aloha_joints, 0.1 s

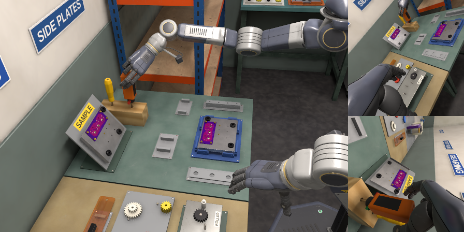R joints 42 73 -47 34 87 -55 -112, 748 -430 204, 68 -27 -68, 39 92 2, 71, tips 15 4 124, 23 89 125, 7 89 126, -10 41 64, -22 40 58. L joints 33 51 -19 99 57 -116 -28, 480 220 252, 0 0 -100, -62 78 0, 96, tips 15 12 123, 21 -106 124, 4 -106 125, -13 -107 122, -28 -104 102. Torso joints 586. Base. Camera 722 635 864, -10 -77 -63, -98 17 -6
[0.569, 0.892, -0.336, 1.730, 1.000, -2.017, -0.495, 1.00, 0.015, 0.012, 0.123, 0.021, -0.106, 0.124, 0.004, -0.106, 0.125, -0.013, -0.107, 0.122, -0.028, -0.104, 0.102, 0.726, 1.271, -0.819, 0.598, 1.523, -0.954, -1.953, 0.74, 0.015, 0.004, 0.124, 0.023, 0.089, 0.125, 0.007, 0.089, 0.126, -0.010, 0.041, 0.064, -0.022, 0.040, 0.058, 0.586, 0.000, 0.000, 0.000]

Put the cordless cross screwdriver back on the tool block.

[0.569, 0.892, -0.336, 1.730, 1.000, -2.017, -0.494, 1.00, 0.015, 0.012, 0.123, 0.021, -0.106, 0.124, 0.004, -0.106, 0.125, -0.013, -0.107, 0.122, -0.028, -0.104, 0.102, 0.728, 1.271, -0.821, 0.602, 1.522, -0.955, -1.949, 0.73, 0.015, 0.005, 0.124, 0.024, 0.089, 0.125, 0.007, 0.090, 0.126, -0.010, 0.041, 0.065, -0.021, 0.040, 0.059, 0.586, 0.000, 0.000, 0.000]
